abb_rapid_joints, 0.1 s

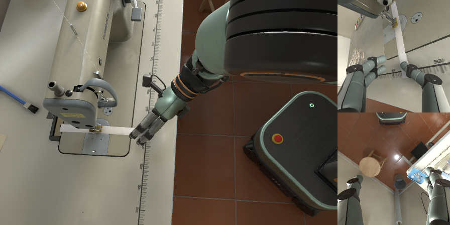R joints 108 -22 8 7 -114 -66, 623 2 1111, 0 0 -100, 0 100 0, 126, tips 0 -75 146, 12 74 147, -12 74 147. L joints -57 134 112 -129 67 7, 416 588 789, 11 78 -62, 38 -61 -70, 29, tips 0 23 145, 12 -23 147, -12 -23 147. Torso joints 578. Camera 229 630 1401, 28 -19 -94, -66 -75 -4
T_ROB_R: MoveAbsJ [107.7,-22.0,7.6,7.1,-114.0,-66.0], vmax, fine, tool0;
T_ROB_R: g_MoveTo 126.1;
T_ROB_R: Set_thumb [0.0,-74.9,145.6];
T_ROB_R: Set_index [11.5,73.6,146.7];
T_ROB_R: Set_middle [-11.5,73.6,146.7];
T_ROB_L: MoveAbsJ [-56.8,133.7,111.7,-129.1,67.0,6.9], vmax, fine, tool0;
T_ROB_L: g_MoveTo 28.6;
T_ROB_L: Set_thumb [0.0,22.6,144.8];
T_ROB_L: Set_index [11.5,-23.1,146.7];
T_ROB_L: Set_middle [-11.5,-23.1,146.7];
Set_torso [577.6];

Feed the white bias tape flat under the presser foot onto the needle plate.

T_ROB_R: MoveAbsJ [106.1,-22.1,10.7,6.5,-115.5,-65.8], vmax, fine, tool0;
T_ROB_L: MoveAbsJ [-57.3,133.9,110.9,-129.0,66.4,6.9], vmax, fine, tool0;
T_ROB_L: g_MoveTo 36.7;
T_ROB_L: Set_thumb [0.0,30.6,146.8];
T_ROB_L: Set_index [11.5,-22.8,147.1];
T_ROB_L: Set_middle [-11.5,-22.8,147.1];
